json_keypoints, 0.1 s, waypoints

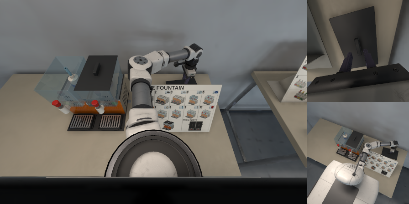R 817 -220 89, -1 1 -100, 99 15 -1, 34. Base. Head 0 58. Camera 239 0 725, 53 0 -85, 0 -100 0
{"arm": {"points": [817.4, -221.3, 209.2, 789.7, -224.1, 89.3, 843.3, -215.9, 89.1]}, "base": [0.0, 0.0, 0.000], "head": [0.000, 1.011]}

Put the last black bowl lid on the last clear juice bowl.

{"arm": {"points": [817.1, -222.1, 194.5, 790.3, -225.5, 74.5, 843.9, -216.8, 74.6]}, "base": [0.8, 0.1, 0.000], "head": [0.008, 0.995]}
